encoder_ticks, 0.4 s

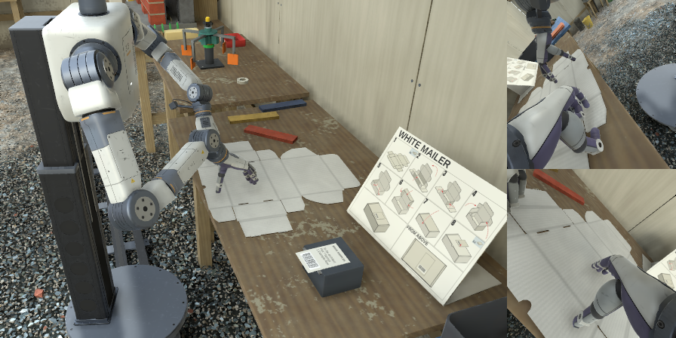R joints 15 27 -54 116 9 -68 31, 415 -27 36, 1 1 -100, 86 51 2, 96, tips 15 -12 123, 21 106 124, 4 106 125, -13 107 122, -28 104 102. L joints 13 67 -57 120 70 -37 -39, 313 198 20, 1 0 -100, -22 98 -1, 27, tips 16 -17 107, 16 -76 108, 6 -43 74, -10 -40 66, -21 -39 59. Torso joints 762. Base. Camera 386 -1334 883, 6 85 -52, 100 -6 1
2218,2353,1433,3364,2155,1275,2402,96,15,-12,123,21,106,124,4,106,125,-13,107,122,-28,104,102,2199,2808,1397,3418,2843,1627,1601,27,16,-17,107,16,-76,108,6,-43,74,-10,-40,66,-21,-39,59,762,0,0,2048

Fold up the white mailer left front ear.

2215,2353,1425,3372,2148,1260,2415,96,15,-12,123,21,106,124,4,106,125,-13,107,122,-28,104,102,2210,2801,1389,3408,2871,1609,1560,28,16,-17,107,16,-77,108,6,-44,75,-10,-40,66,-21,-39,59,762,0,0,2048
